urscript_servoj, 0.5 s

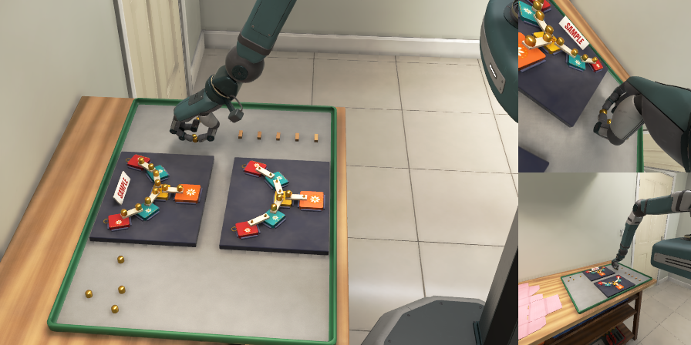R joints 9 77 79 -13 -10, 684 -90 31, 0 -10 -99, 100 -2 0, 2, tips 17 33 106, 18 57 107, 7 43 71. Torso joints 875. Base. Camera 429 1045 945, 8 -75 -66, -100 -10 -1
servoj([0.1584, 1.3421, 1.3819, -0.2329, -0.1689])
rq_move(250)
set_thumb([0.017, 0.033, 0.106])
set_index([0.018, 0.057, 0.107])
set_middle([0.007, 0.043, 0.071])
set_torso([0.875])
set_base([0.000, 0.000, 0.0000])

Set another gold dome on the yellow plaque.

servoj([0.0469, 1.1653, 1.8380, -0.5101, -0.1725])
rq_move(255)
set_thumb([0.018, 0.035, 0.106])
set_index([0.018, 0.056, 0.107])
set_middle([0.007, 0.044, 0.069])
set_base([0.000, 0.000, 0.0001])
